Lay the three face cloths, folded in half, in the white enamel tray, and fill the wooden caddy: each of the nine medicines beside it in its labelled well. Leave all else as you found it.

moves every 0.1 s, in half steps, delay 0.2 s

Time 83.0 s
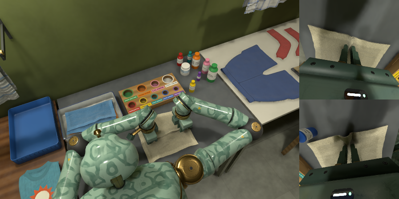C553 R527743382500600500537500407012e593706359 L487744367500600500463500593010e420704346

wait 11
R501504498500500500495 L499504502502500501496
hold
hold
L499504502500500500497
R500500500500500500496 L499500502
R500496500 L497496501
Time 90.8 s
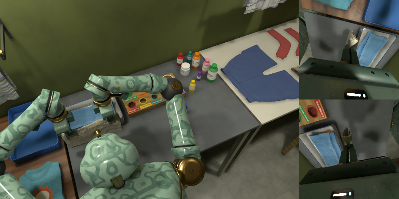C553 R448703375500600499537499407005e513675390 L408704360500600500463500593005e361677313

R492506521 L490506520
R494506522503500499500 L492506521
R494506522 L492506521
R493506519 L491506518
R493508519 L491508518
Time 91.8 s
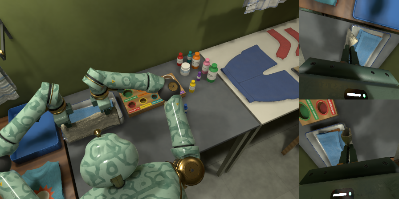C553 R443708387500600499537499407005e511677390 L404708372500600500463500593005e363679317

R494510517 L491510518
R494510517 L492512516499500502500
R494512517 L492512516
R496514518 L494514517
R496514518 L494514517
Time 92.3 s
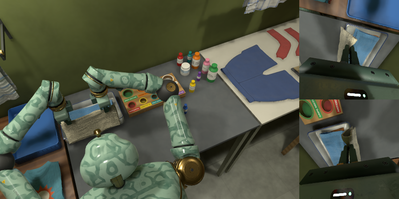C553 R441711392500600499537499407005e509679391 L401711377500600500463500593005e365680320

R494514517 L492514516
R494514517 L492514516
R494514517 L492514516
R494514517 L492512516
R494514517 L492514516
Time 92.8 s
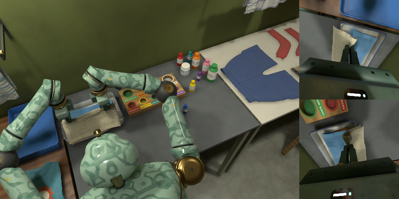C553 R439716397500600499537500407005e508681391 L399716382500600500463500593004e366682322

R494512517 L492514516
R494514517 L492514516
R497514516 L492514516
R497514516 L493514514
R496514518 L493514514
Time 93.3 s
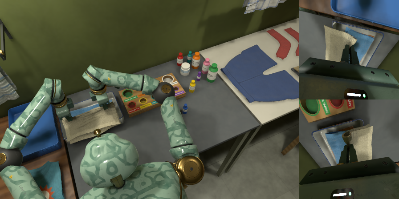C553 R437720402500600499537499407005e506684392 L397720387500600500463500593004e368685325

R494514517 L492514516
R494514517 L491514518
R496512518 L492512516
R496512518 L492512516
R494512517 L492514516
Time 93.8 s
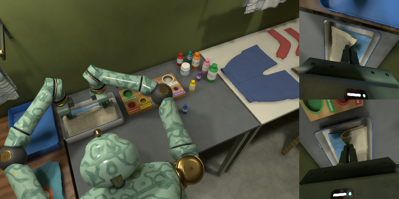C553 R435724407500600499537499407005e503686392 L396724392500600500463500593004e370687327

R494514517 L490514515
R496514518 L490512515
R496512518 L491512518
R496512518 L491514518
R494514517 L490514515
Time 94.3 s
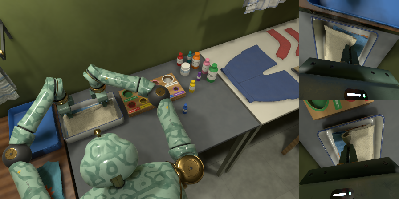C553 R433728412499600499537499407005e500688391 L393728397501600500463500593004e373689330

R495514515 L491514514
R496512513 L494514513
R499510511 L496510509
R500508509 L495508506
R499506506 L496504503
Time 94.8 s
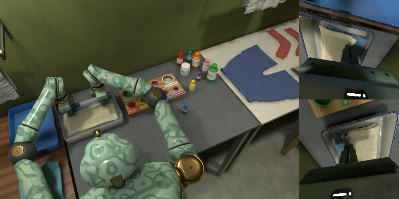C553 R431732416499600499537499407005e497690391 L392732402500600500463500593004e376691332

L497502501
hold
hold
hold
hold
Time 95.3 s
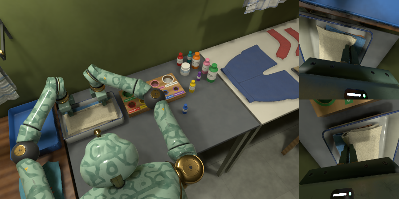C553 R430733418499600499537499407005e497691391 L391733403500600500463500593004e376692333

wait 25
R503498499501500498520 L499498497499500502521
hold
hold
hold
hold
hold
hold
hold
hold
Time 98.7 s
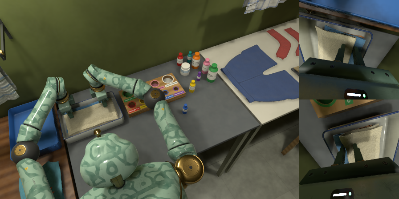C553 R431733418500600499537499407025e496691391 L391733402500600500463500593026e376692333

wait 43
R500498500 L500498500
R499496502502500501500 L499496502
R498492504 L498492504502500501500
R498486508502500501500 L498488508504500502500
R497482512504500502500 L497482512506500501500
R496476513507500503500 L494474513508500502500
R496468513511500505500 L494468513509500504500
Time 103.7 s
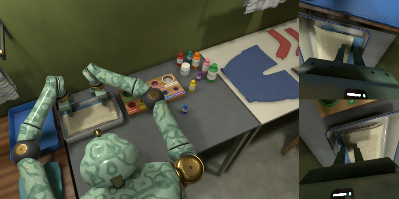C553 R430731420499600501537501407025e495689390 L390731405499600502463498593025e378691334

R497462507512500503500 L498462508511500505500
R498460504510500503500 L501460503509500504500
R500460500507500503500 L500458500507500503500
R504460495 L504462495
R511464486 L511464486
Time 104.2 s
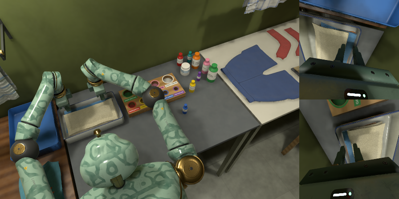C553 R429722422496599510537511408025e496684389 L390721407496599510463489592025e379686332

R517468479498500499500 L517468479498500499500
R522472473496500498500 L522470473496500498500e495492493
R526474470495500497500 L524476469495500497500e493492492
R523478471495500497500 L523480471495500497500
R523482471495500497500 L523480471495500497500
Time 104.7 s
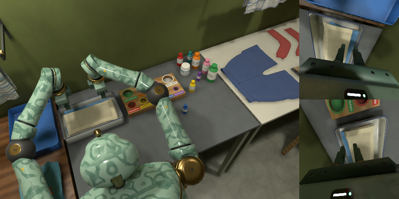C553 R434714416496600508537509408025e501679389 L394714401496600509463491593025e377682330

R524484469494500499500 L524482469495500497500
R524484469492500498500 L524486469493500497500
R524486469493500497500 L524486469493500497500
R523488467495500497500 L525486467495500497500
R524488465495500497500 L527488467496500498500
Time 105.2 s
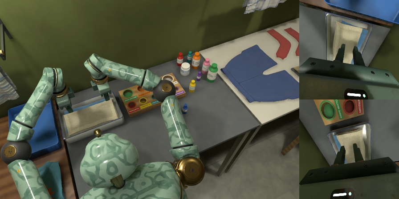C553 R440709408499600503537503407025e508676389 L400709393499600503463497593025e376678328

R525488467 L527490467496500498500
R525490467 L525490467
R525490467498500499500 L525490467
R525490467 L525490467
R525492467 L525492467
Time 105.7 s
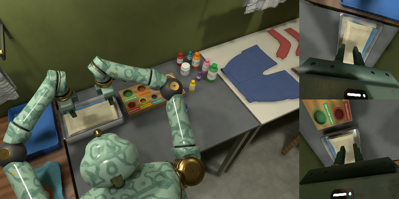C553 R447707400500600500537500407025e515675390 L407707384500600501463499593025e373677325

R525492466 L525492467
R523492467e520506505 L526492468
R521494470 L524494469
R519496474 L520496472
R517496479 L517496479
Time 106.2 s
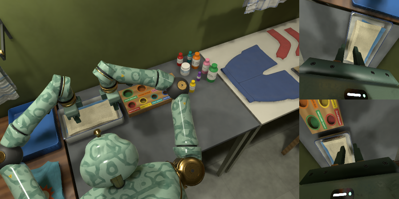C553 R453705391500600500537500407025e521675391 L414705376499600501463499593025e371676323

R513496482 L512496484
R509498486497500501500 L510498489
R503498493 L505498494
R501498498500500500500
R501498498
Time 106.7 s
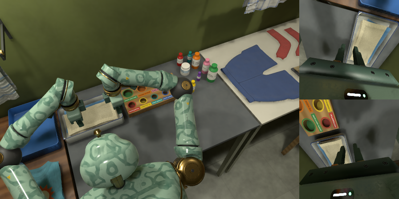C553 R456705387500600499537499407025e524676391 L417705372499600500463499593025e371676323

hold
hold
E494498
E473491
E442480
E413470
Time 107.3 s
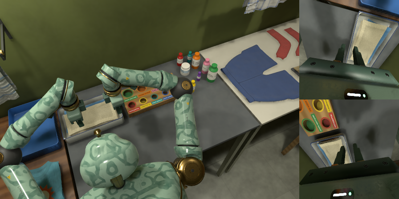C553 R456705387500600500537500407025e524676391 L417705372499600500463500593025e371676323

E397464
E401465
E425474
hold
hold
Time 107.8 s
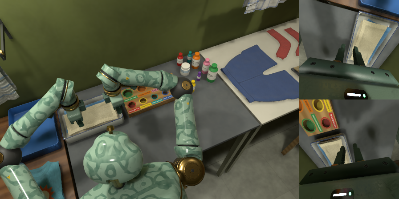C553 R456705387500600500537500407025e524676391 L417705372499600500463500593025e371676323

hold
hold
hold
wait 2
B500498501
B499492503
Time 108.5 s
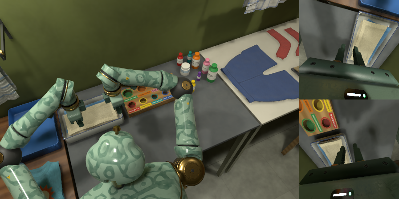C553 R456705387500600500537500407025e524676391 L417705372499600500463500593025e371676323

B497483506
L504498498500500500500 B495473510
L504498498 B494464514
B494457517
B493451520
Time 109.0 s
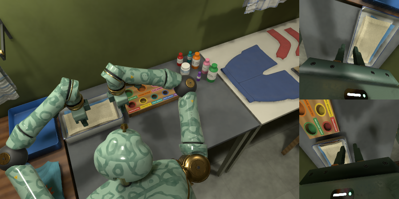C553 R463705389500600500540500408025e530676395 L424705373500600500460500592025e380676323

B492445522
B491441523
B491439524
B491439524
B491439524
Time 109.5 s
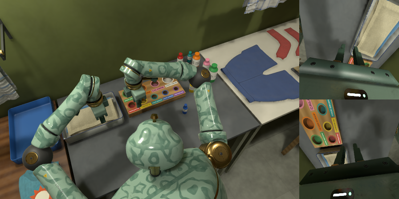C553 R481705397500600500548500412025e548676408 L444705377500600500453500588025e403676323

B491441523
B491445521
B492450519
B494457517
B495464514
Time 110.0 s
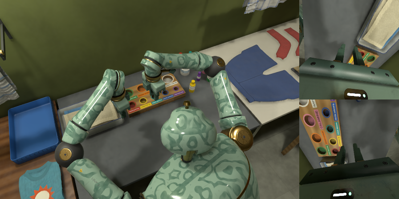C553 R499705405500600500555500416025e564676423 L464705382500600500445500584025e428676325

B496472511
B497482507
B498491503
hold
hold
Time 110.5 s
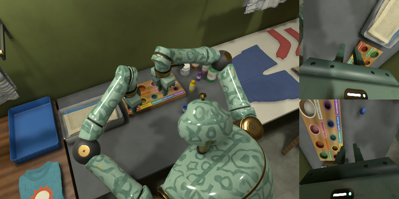C553 R507705410500600499558500418025e571676429 L472705385500600500442500582025e438676327

hold
hold
R502498502500498500517 L500498498
R503498506502496500500 L498498496
R505498513502494500500 L495498491
R508496521504492498500 L493496487
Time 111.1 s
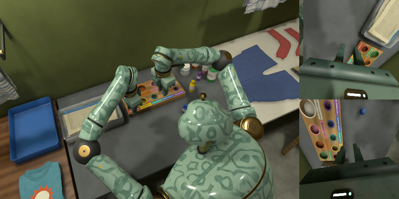C553 R507705410500600500559500419042e572676429 L472705385500600500443500582025e438676327

R509496529504490498500 L490494483
R512496535506486499500 L488494481
R514496540506484499500 L486496478
R513496544506482497500 L484494476
R513496544508480497500 L484494476
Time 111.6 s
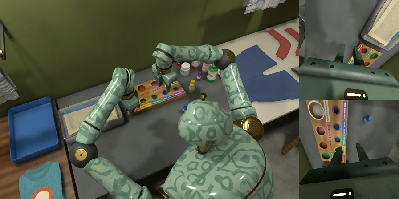C553 R509704418501600504567502425042e576673429 L469704381500600500443500582025e435676323

R515496544510480497500 L484494476
R517496546510478497500 L484494476
R515496546510476497500 L485494474
R515498544510474497500 L485494474
R517498544510474497500 L484494476
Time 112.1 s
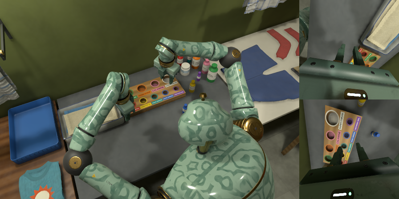C553 R513704431502599512580506440042e581671428 L464703375500600500443500582025e431676316

R517498544510472497500 L484496476
R515498544512472497500 L485496474
R517496544512472497500 L485496474
R518498542510472497500 L487494474
R517500544512472497500 L487496474
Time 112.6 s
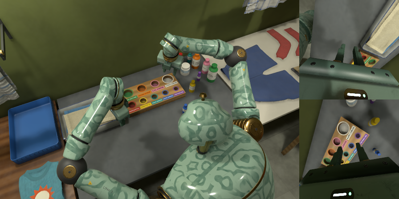C553 R517704443500597522593508464042e587670429 L460702368500600500443500582025e428676309

R517500544513472495500 L484496476
R520500542511472495500 L484496476
R520500540510472497500 L487496474
R520500542512474497500 L487496474
R520502542510474497500 L487496474
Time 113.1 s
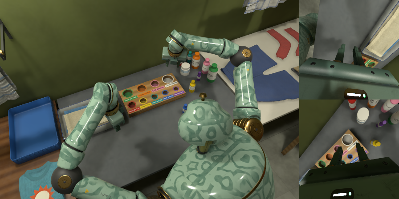C553 R521704455496595532599507491042e593672429 L455701362500600500443500582025e426676302

R520502540510474497500 L487498474
R522504541510476497500 L487498474
R520504540508478497500 L485496474
R518504542508480499500 L485496474
R518504542508482499500 L487496474
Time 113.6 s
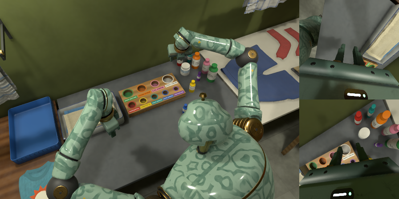C553 R527705467490591539599504516042e600675430 L451701355500600500443500582025e424676294

R520504540506482499500 L487496472
R518504540506486499500 L487498472
R516504540506488499500 L487498474
R517506544504490498500 L487498474
R521508546502492498500 L489496475
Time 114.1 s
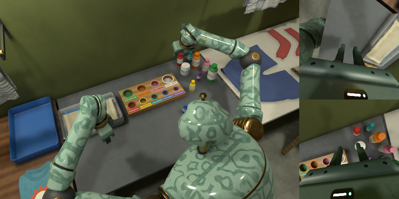C553 R531707479484589543595501532042e605679431 L447700348500600500443500582025e423677287

R521508546502496500500 L487496474
R519508546 L487498472
R514512542502500500500 L487498472
R509516533 L487498474
R504518523 L489498475
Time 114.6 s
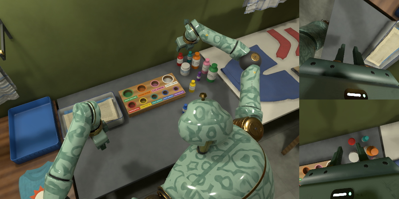C553 R536709492482588543593500537042e604682432 L444700341500600500443500582025e423677279

R499522512 L490498477
R497522508 L492498481
R500522504 L494500485
R500516502 L497500490
R500510500 L499498494
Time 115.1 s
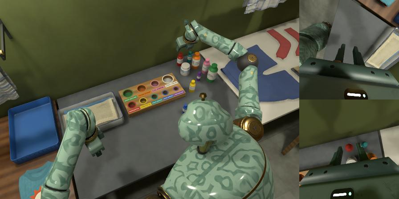C553 R536715497483588544593500537042e603685434 L440700336500600501443500582025e423678273

hold
R502500498 L500498498
hold
hold
R500500498
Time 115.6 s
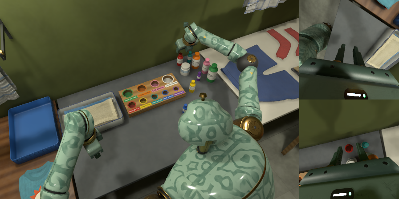C553 R536717497483588544593500537042e604686434 L440700335500600500443500582025e424678272

R498502498
R496506498
R494510495
R494514495
R498516498
R500516498
